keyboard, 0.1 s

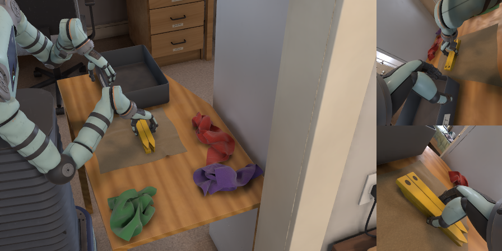R -155 1063 1282, 0 100 0, 94 0 34, 35, tips 13 13 104, 18 60 105, 3 60 105. L -310 936 1413, 0 100 0, -95 0 31, 52, tips 13 -7 104, 18 -72 106, 4 -72 105. Base. Camera 1877, 0 63 78, 100 0 0

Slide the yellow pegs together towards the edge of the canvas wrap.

R> r2 x15
